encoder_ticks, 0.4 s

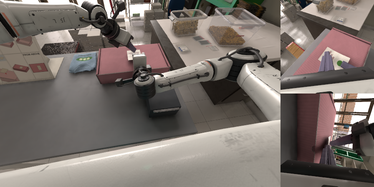R joints 75 26 -98 118 0 -93 8, 572 -66 888, 95 -2 -31, 31 -1 95, 0. L joints 102 12 -109 69 -77 40 6, 650 -64 894, 41 -49 -77, -76 -65 0, 0. Torso joints 262. Base. Head -10 56. Camera 140 -12 1218, 55 -10 -83, -18 -98 0
2904,2344,930,3387,2046,995,2138,0,3207,2187,810,2834,1177,2500,2113,0,262,0,0,2048,1933,2686

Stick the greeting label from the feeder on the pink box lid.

2901,2344,929,3385,2043,996,2140,0,3202,2186,808,2833,1174,2495,2113,4,262,0,0,2048,1933,2685
